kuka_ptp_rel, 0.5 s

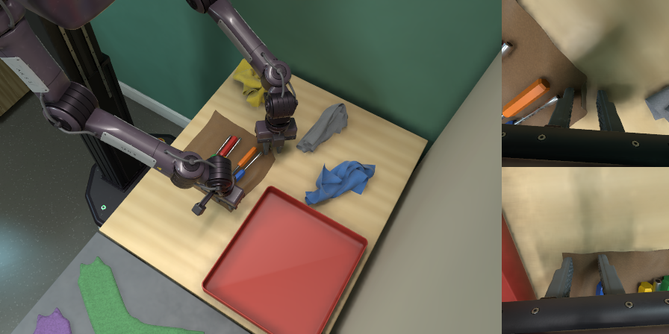R joints 15 -1 -14 55 -24 -67 -54, 483 -96 815, 0 11 -99, -100 0 0, 32. L joints 23 3 -19 47 -32 -63 -2, 506 123 814, -1 -6 -100, 74 67 -5, 29. Torso joints 947. Base. Camera 799 -510 1957, -24 42 -88, 85 53 2

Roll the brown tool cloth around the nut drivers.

R: PTP_REL {A1 0.57, A2 -0.13, A3 -0.24, A4 -1.11, A5 0.31, A6 0.50, A7 -0.12}
L: PTP_REL {A1 0.65, A2 -0.20, A3 -0.42, A4 -1.63, A5 0.69, A6 0.92, A7 -0.50}
